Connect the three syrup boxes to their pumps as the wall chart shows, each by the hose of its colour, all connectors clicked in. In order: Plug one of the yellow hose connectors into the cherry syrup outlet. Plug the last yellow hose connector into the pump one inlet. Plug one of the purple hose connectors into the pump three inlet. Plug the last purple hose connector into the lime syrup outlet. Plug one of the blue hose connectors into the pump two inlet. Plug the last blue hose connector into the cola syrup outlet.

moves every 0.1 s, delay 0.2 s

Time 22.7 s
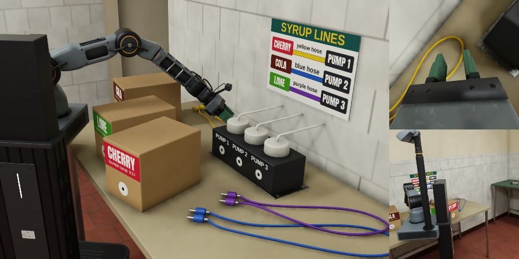C524 R539669669573567488484500401036e438586651

R504511497500501500500
R507522494500502499500
R509528493499502499500
R509526494500502500500
R506524496500501500500
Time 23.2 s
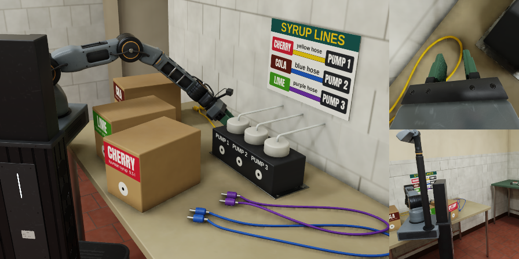C524 R541675667573567487482500402036e439591651

R502521499
R500517501
R500513501
R500507500
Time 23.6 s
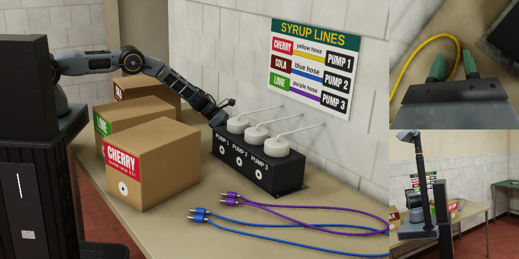C524 R543686666573567486481500402036e441604650

hold
hold
R500501500500500500464
hold
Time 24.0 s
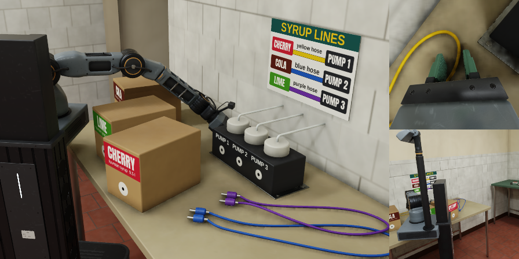C524 R543688666573567486481500402036e441606650

hold
hold
hold
hold
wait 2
